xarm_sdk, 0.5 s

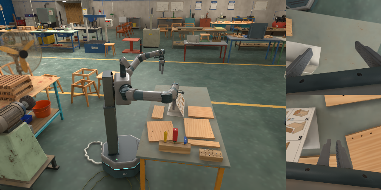R 581 -191 148, 0 0 -100, -50 -87 0, 16. L 561 418 358, 0 0 -100, 0 100 0, 128. Base. Camera 32 -2009 1220, 10 89 -44, 99 -12 -1
right.set_servo_cartesian([580.6, -191.3, 148.3, -179.9, -0.1, -30.0])
right.set_gripper_position(106)
left.set_servo_cartesian([561.0, 417.6, 357.9, -180.0, -0.1, -180.0])
left.set_gripper_position(850)
base.move(0.0, 0.0, 0.0)

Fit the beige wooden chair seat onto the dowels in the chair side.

right.set_servo_cartesian([580.5, -191.4, 148.2, -179.9, 0.0, -30.0])
left.set_servo_cartesian([560.7, 417.6, 358.0, -180.0, -0.1, -180.0])
base.move(10.9, 21.0, -0.8)
